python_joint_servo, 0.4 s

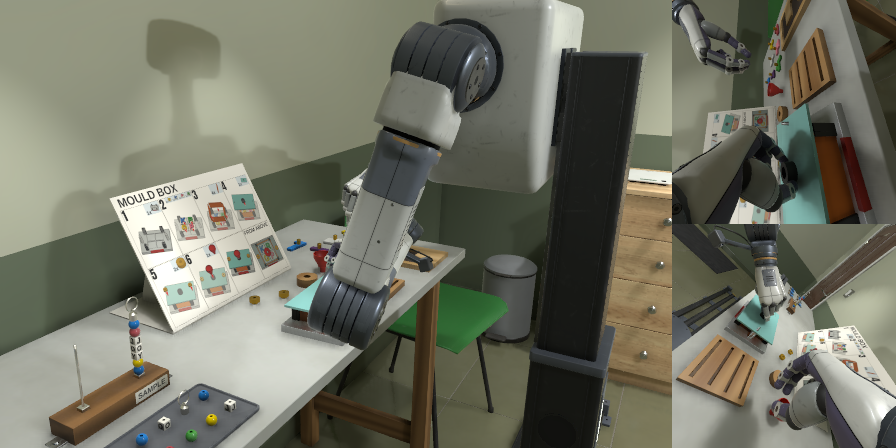R joints 26 72 -53 104 110 -43 -81, 435 -286 137, 18 9 -98, 13 98 12, 14, tips 14 32 125, 24 61 125, 6 61 125, -10 40 66, -22 39 59. L joints 14 16 -78 110 -31 -76 17, 366 -32 75, 50 37 -78, -61 79 -1, 14, tips 15 -27 124, 15 -66 125, 7 -45 62, -10 -43 56, -22 -42 51. Torso joints 859. Base. Camera -198 970 574, 46 -83 -30, -87 -49 1
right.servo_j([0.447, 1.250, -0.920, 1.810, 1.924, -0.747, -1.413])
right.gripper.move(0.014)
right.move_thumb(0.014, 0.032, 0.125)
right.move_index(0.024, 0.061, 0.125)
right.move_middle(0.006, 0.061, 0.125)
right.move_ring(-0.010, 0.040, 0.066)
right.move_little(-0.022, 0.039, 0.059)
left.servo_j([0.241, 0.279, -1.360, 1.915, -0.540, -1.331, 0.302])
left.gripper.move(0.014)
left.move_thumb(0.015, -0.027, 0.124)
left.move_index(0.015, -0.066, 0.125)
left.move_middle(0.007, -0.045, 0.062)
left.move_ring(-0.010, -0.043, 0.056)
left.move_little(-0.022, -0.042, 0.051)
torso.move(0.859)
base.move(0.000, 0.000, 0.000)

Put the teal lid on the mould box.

right.servo_j([0.616, 0.982, -1.028, 1.756, 1.580, -0.826, -1.008])
right.gripper.move(0.031)
right.move_thumb(0.014, 0.023, 0.125)
right.move_index(0.024, 0.070, 0.126)
right.move_middle(0.006, 0.070, 0.125)
right.move_ring(-0.010, 0.040, 0.065)
right.move_little(-0.021, 0.039, 0.059)
left.servo_j([0.243, 0.280, -1.357, 1.934, -0.533, -1.344, 0.290])
left.gripper.move(0.021)
left.move_thumb(0.015, -0.021, 0.124)
left.move_index(0.015, -0.072, 0.125)
left.move_middle(0.007, -0.044, 0.064)
left.move_ring(-0.011, -0.043, 0.057)
